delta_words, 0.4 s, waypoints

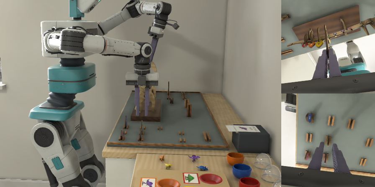R 9 365 1356, 0 100 0, 100 0 -7, 24. L 48 182 1726, -25 97 6, -23 0 -97, 6. Base. Camera 466, 0 20 98, 100 -1 0

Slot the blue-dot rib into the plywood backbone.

R down 12 near 4 tipaway 0 L left 7 down 59 near 35 ccw 9 close 6 B500500500
